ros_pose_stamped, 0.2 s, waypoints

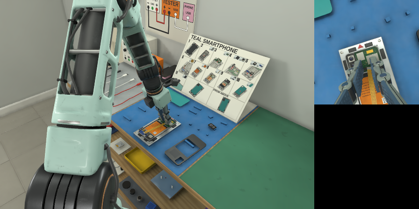R 573 -18 43, 27 -18 -95, -56 -83 0, 17. Base. Camera -120 -171 647, 77 21 -60, 26 -96 0
pose: {position: {x: 0.5729, y: -0.0184, z: 0.0427}, orientation: {x: 0.943, y: -0.291, z: 0.156, w: 0.046}}
gripper: {position: 0.0169}
base: {forward: 0.0000, left: 0.0000, turn_left: 0.000}

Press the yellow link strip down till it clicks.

pose: {position: {x: 0.5745, y: -0.0216, z: 0.0413}, orientation: {x: 0.942, y: -0.321, z: 0.094, w: 0.024}}
base: {forward: 0.0000, left: 0.0001, turn_left: 0.000}
